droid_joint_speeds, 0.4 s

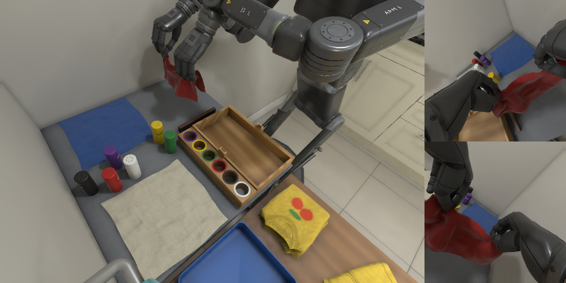R joints 15 19 0 115 26 -75 1, 506 -247 199, 27 9 -96, 95 17 28, 0, tips 18 53 119, 23 60 126, 4 54 124, -13 53 122, -28 54 109. L joints 75 -1 -85 79 44 -89 90, 488 -110 199, -11 -7 -99, -98 -17 12, 0, tips 18 -49 120, 23 -61 126, 4 -56 124, -12 -54 122, -27 -55 109. Torso joints 397. Base. Camera 755 425 608, -37 -50 -78, -86 50 8

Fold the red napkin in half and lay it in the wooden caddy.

[0.09, -0.22, -0.30, 0.13, -0.37, -0.19, 0.22, 1.00, 0.000, 0.000, 0.000, 0.000, 0.000, 0.000, 0.000, 0.000, 0.000, 0.000, 0.000, 0.000, 0.000, 0.000, 0.000, 0.03, 0.44, 0.03, 0.49, 0.07, -0.07, 0.02, 1.00, 0.000, 0.000, 0.000, 0.000, 0.000, 0.000, 0.000, 0.000, 0.000, 0.000, 0.000, 0.000, 0.000, 0.000, 0.000, -0.002, 0.000, 0.000, 0.000]
